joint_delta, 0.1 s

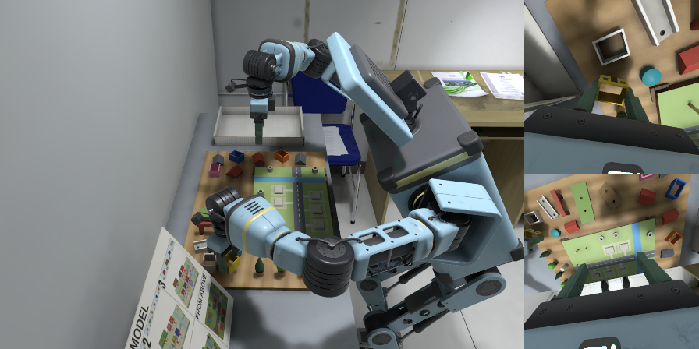R joints 154 20 -94 78 -62 102 -120, 524 -90 287, 2 0 -100, 0 -100 0, 87. L joints 130 35 -99 82 97 -87 14, 598 214 57, 0 0 -100, -54 -84 0, 45. Torso joints 331. Base. Camera 473 1008 952, 3 -80 -60, -100 -3 -1

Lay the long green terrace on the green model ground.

R470472485474457460493483 L539500506542527475564495
